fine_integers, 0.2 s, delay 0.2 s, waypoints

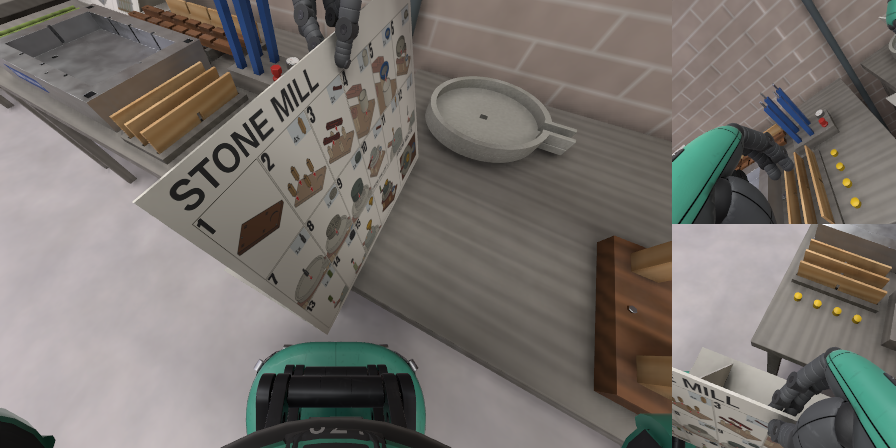R 474 0 270, -51 -13 -85, 46 80 -39, 0, tips 15 40 124, 24 53 125, 6 53 125, -10 43 55, -22 42 51. L 432 380 368, 23 -10 -97, -88 41 -26, 50, tips 15 -14 124, 24 -79 126, 6 -79 126, -10 -40 66, -21 -39 59. Base. Head 0 42. Camera 220 0 384, 48 0 -88, 0 -100 0
47382,34,26984,-7789,-25279,3846,0,1540,4009,12383,2374,5254,12506,647,5304,12484,-991,4311,5549,-2188,4196,5084,43195,37970,36812,-16050,25118,-3240,5013,1486,-1403,12448,2407,-7919,12571,598,-7912,12558,-997,-4018,6567,-2129,-3864,5934,0,0,0,-8,7341

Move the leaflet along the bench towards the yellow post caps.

48936,2705,25291,-7938,-24717,5346,0,1734,5772,11679,2184,4358,12159,522,4473,12104,-1002,4335,5516,-2118,4116,5162,43243,37936,36729,-16052,25148,-3243,5091,1462,-1422,12451,2411,-7923,12569,595,-7895,12554,-1006,-4040,6561,-2097,-3866,5933,-17,65,5,20,7342
